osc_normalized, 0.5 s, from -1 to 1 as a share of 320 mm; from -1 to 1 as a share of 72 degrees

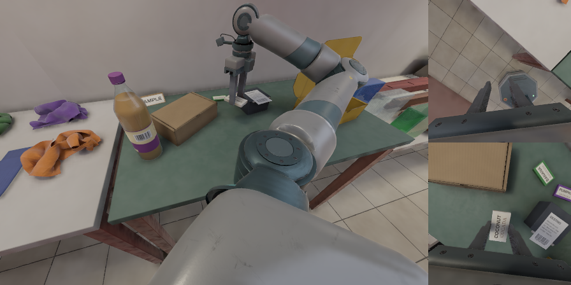R 266 -623 144, 1 0 -100, -22 -98 0, 48. L 458 198 158, 0 1 -100, 0 -100 -1, 49. Base. Head -63 46. Camera 90 -74 469, 31 -62 -72, -89 -45 0

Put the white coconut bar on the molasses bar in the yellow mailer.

[-0.436, -0.151, 0.003, 0.000, -0.002, -0.154, 0.29, 0.000, 0.001, 0.000, 0.000, 0.000, 0.000, 0.23, 0.000, 0.000, 0.000, 0.000, 0.000]
